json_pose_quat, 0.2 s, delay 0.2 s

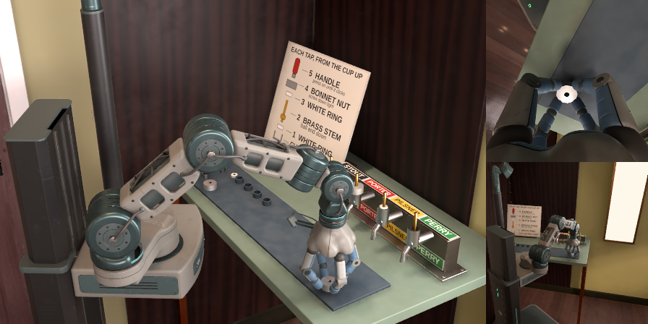R 485 -68 29, 0 0 -100, 94 34 0, 32, tips 0 -26 156, 26 0 156, 0 25 156, -26 0 156. Base. Camera 382 -1356 1011, -6 88 -46, 100 6 -2
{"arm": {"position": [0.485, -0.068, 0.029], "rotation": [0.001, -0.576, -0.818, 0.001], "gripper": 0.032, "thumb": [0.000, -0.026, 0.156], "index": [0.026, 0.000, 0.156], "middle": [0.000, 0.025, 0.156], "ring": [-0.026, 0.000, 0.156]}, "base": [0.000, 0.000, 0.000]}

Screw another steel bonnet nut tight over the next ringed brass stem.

{"arm": {"position": [0.489, -0.063, 0.081], "rotation": [0.000, -0.439, -0.899, 0.000], "gripper": 0.017, "thumb": [0.000, -0.016, 0.153], "index": [0.011, 0.000, 0.150], "middle": [0.000, 0.010, 0.150], "ring": [-0.011, 0.000, 0.150]}}
